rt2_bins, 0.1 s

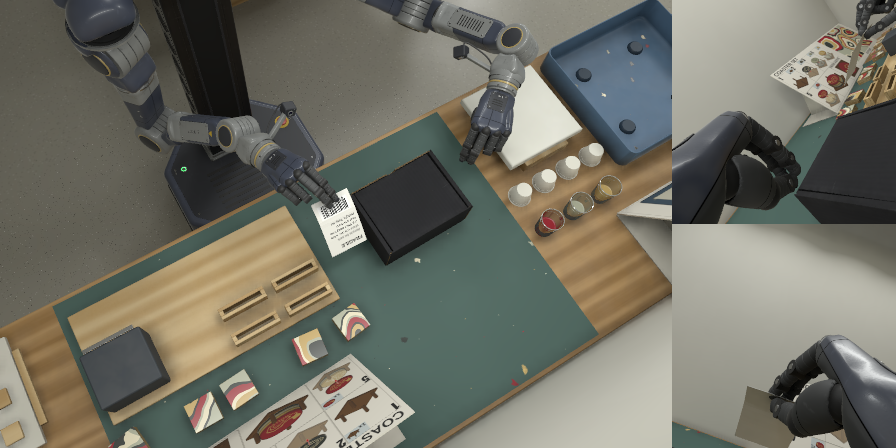R 522 2 200, 86 35 -38, 42 -6 90, 0, tips 15 40 123, 23 51 125, 6 51 125, -10 43 56, -22 42 50. L 562 305 151, 36 -44 -82, -52 64 -57, 0, tips 15 -41 124, 24 -50 125, 7 -50 125, -10 -41 60, -22 -41 55. Base. Camera 888 -237 1211, -29 21 -93, 51 86 3

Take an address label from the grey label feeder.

0 129 147 126 131 129 127 255 128 128 128 128 128 128 128 128 128 128 128 128 128 128 128 128 128 128 128 128 128 253 128 128 128 128 128 128 128 128 128 128 128 128 128 128 128 128 128 128
